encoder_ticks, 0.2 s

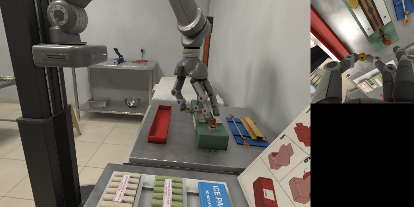R joints 1 37 -15 112 8 36 0, 552 -123 137, 2 -1 -100, 79 -61 3, 18, tips 0 -22 175, 30 95 176, 0 19 178, -30 94 176. Torso joints 944. Base. Camera 499 -794 366, -10 94 -32, 99 11 3
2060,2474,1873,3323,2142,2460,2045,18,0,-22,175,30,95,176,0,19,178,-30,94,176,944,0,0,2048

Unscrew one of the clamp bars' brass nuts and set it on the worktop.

2059,2497,1836,3340,2210,2438,2162,3,0,-10,172,30,95,176,0,2,171,-30,94,176,944,0,0,2048
